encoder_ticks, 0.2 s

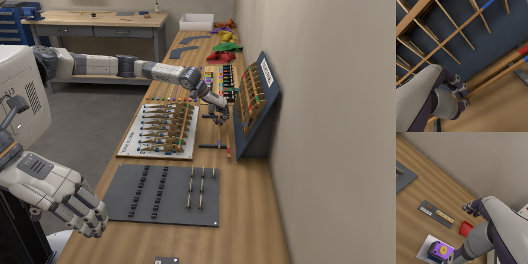R joints 79 88 -50 120 -96 84 -148, 450 -396 263, 0 -1 -100, 100 0 0, 96, tips 15 -12 123, 21 106 124, 4 106 125, -13 107 122, -28 104 102. L joints 66 48 -67 79 52 -55 34, 710 324 43, 9 0 -100, -100 -1 -9, 2, tips 15 -39 123, 23 -56 125, 6 -56 124, -10 -42 56, -22 -42 51. Torso joints 667. Base. Camera 691 -707 646, -6 84 -54, 100 7 1
2951,3045,1477,3419,957,3006,368,96,15,-12,123,21,106,124,4,106,125,-13,107,122,-28,104,102,2804,2596,1291,2941,2639,1421,2433,2,15,-39,123,23,-56,125,6,-56,124,-10,-42,56,-22,-42,51,667,0,0,2048

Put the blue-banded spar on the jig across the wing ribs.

2951,3045,1478,3420,957,3007,368,96,15,-12,123,21,106,124,4,106,125,-13,107,122,-28,104,102,2812,2628,1302,3001,2645,1385,2448,0,17,-49,120,22,-50,123,6,-52,122,-10,-44,55,-22,-42,51,667,0,0,2048
